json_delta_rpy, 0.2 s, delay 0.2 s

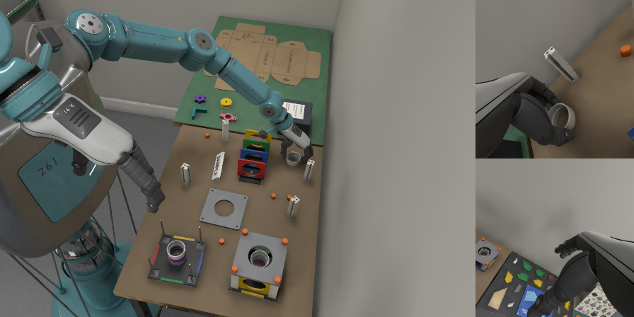R 413 -138 592, 0 0 -100, 100 0 0, 96, tips 15 -12 123, 21 106 124, 4 106 125. L 546 502 21, 0 0 -100, -100 -9 0, 45, tips 15 -13 125, 21 -74 126, 4 -72 126. Base. Camera 663 -356 997, -23 61 -76, 92 39 3

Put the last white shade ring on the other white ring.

{"left": {"position": {"x": 0.2, "y": -0.6, "z": 9.5}, "grip": 0.29, "thumb": {"thumb_x": 0.6, "thumb_y": -5.8, "thumb_z": 0.2}, "middle": {"middle_x": 0.0, "middle_y": 3.1, "middle_z": -0.8}}}
